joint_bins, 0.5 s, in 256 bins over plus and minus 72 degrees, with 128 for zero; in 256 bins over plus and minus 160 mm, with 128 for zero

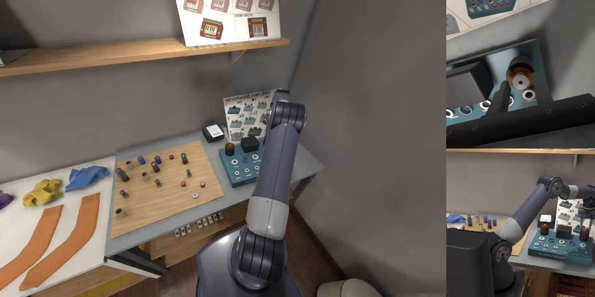R joints 39 59 41 0 80 -36, 547 -391 991, 0 0 -100, -5 -100 0, 38. Torso joints 540. Base. Camera 17 122 1567, 65 -26 -72, -37 -93 0

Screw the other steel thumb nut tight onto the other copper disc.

119 105 163 128 115 132 105 128 128 128 128
